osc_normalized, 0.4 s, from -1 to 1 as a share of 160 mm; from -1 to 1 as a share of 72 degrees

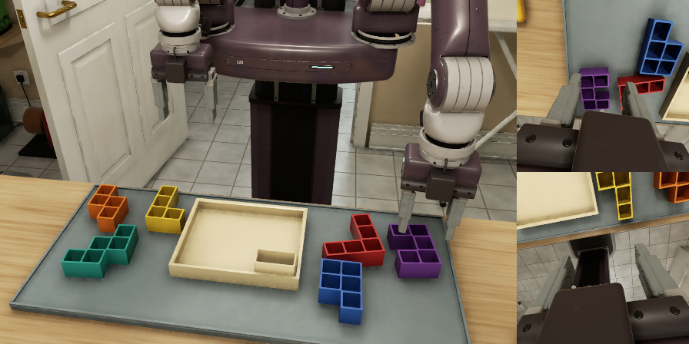R 324 -159 222, -1 0 -100, 0 -100 0, 78. L 507 246 164, 0 0 -100, -10 -100 0, 54. Base. Camera 1099 91 650, -81 -13 -57, -15 99 -1

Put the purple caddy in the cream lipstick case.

[0.198, -0.547, -0.334, 0.001, -0.002, 0.001, -0.66, -0.222, -0.002, -0.186, -0.002, 0.001, -0.491, 0.05, 0.000, 0.000, 0.000]
